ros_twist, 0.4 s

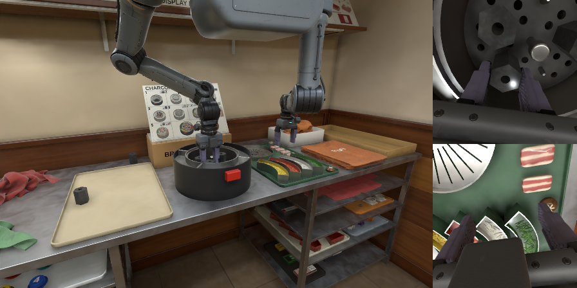R 299 -420 103, 0 0 -100, 2 -100 0, 94. L 200 53 108, 0 0 -100, 2 -100 0, 44. Base. Camera -564 374 448, 87 -40 -30, -42 -91 -1

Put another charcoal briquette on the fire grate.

right_twist: {linear: {x: 0.000, y: 0.000, z: 0.000}, angular: {x: 0.00, y: 0.00, z: 0.00}}
right_gripper: {position: 0.094}
left_twist: {linear: {x: 0.022, y: 0.101, z: 0.135}, angular: {x: 0.00, y: 0.00, z: -0.04}}
left_gripper: {position: 0.054}
cmd_vel: {linear: {x: 0.000, y: 0.000}, angular: {z: 0.000}}
